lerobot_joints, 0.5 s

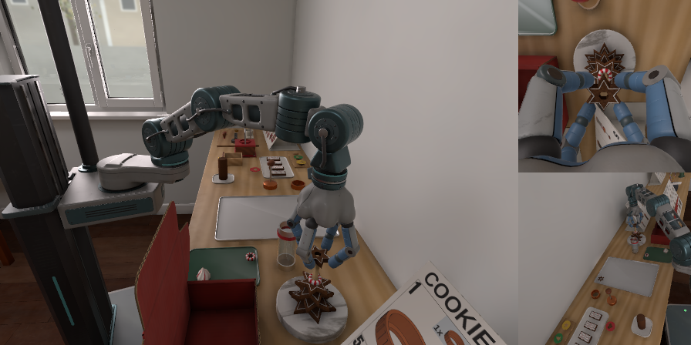R joints 26 36 56 39 -2 85 1, 461 -535 169, 0 0 -100, 48 -88 0, 47, tips 0 -33 157, 32 0 157, 0 33 157, -33 0 157. Torso joints 574. Base. Camera 190 -887 540, 33 85 -42, 93 -35 2
{"j1.pos": 25.6, "j2.pos": 36.4, "j3.pos": 56.2, "j4.pos": 39.1, "j5.pos": -2.3, "j6.pos": 84.6, "j7.pos": 1.4, "grip.pos": 29, "thumb_x.pos": 0.0, "thumb_y.pos": -33.0, "thumb_z.pos": 156.9, "index_x.pos": 32.2, "index_y.pos": 0.0, "index_z.pos": 157.0, "middle_x.pos": 0.0, "middle_y.pos": 32.5, "middle_z.pos": 157.2, "ring_x.pos": -32.5, "ring_y.pos": 0.0, "ring_z.pos": 157.0, "t1.pos": 573.8, "forward.pos": 0.0, "left.pos": 0.0, "turn_left.pos": 0.0}

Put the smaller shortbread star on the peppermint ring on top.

{"j1.pos": 22.0, "j2.pos": 39.1, "j3.pos": 56.7, "j4.pos": 42.1, "j5.pos": 4.7, "j6.pos": 79.8, "j7.pos": -5.0, "grip.pos": 20, "thumb_x.pos": 0.0, "thumb_y.pos": -31.2, "thumb_z.pos": 156.5, "index_x.pos": 28.1, "index_y.pos": 0.0, "index_z.pos": 156.2, "middle_x.pos": 0.0, "middle_y.pos": 27.8, "middle_z.pos": 155.9, "ring_x.pos": -29.5, "ring_y.pos": 0.0, "ring_z.pos": 155.9, "t1.pos": 573.8, "forward.pos": 0.0, "left.pos": 0.0, "turn_left.pos": 0.0}
